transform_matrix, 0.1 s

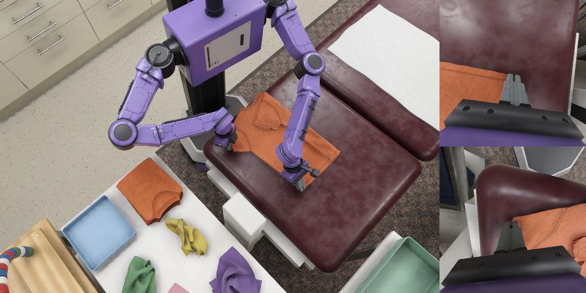R 360 -157 784, 12 7 -99, -52 85 0, 4. L 659 -22 787, 46 8 -88, 17 -99 0, 3. Base. Camera 815 -443 2024, -35 19 -92, 55 84 -4
right matrix: -0.844 -0.523 0.115 0.360 -0.519 0.852 0.071 -0.157 -0.135 0.000 -0.991 0.784; gripper: 0.004
left matrix: 0.869 0.171 0.464 0.659 0.151 -0.985 0.080 -0.022 0.471 0.000 -0.882 0.787; gripper: 0.003
base: 0.000 0.000 0.000

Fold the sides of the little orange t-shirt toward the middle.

right matrix: -0.845 -0.523 0.115 0.360 -0.518 0.852 0.071 -0.156 -0.135 0.000 -0.991 0.784; gripper: 0.006
left matrix: 0.871 0.171 0.461 0.659 0.151 -0.985 0.080 -0.021 0.467 0.000 -0.884 0.785; gripper: 0.006
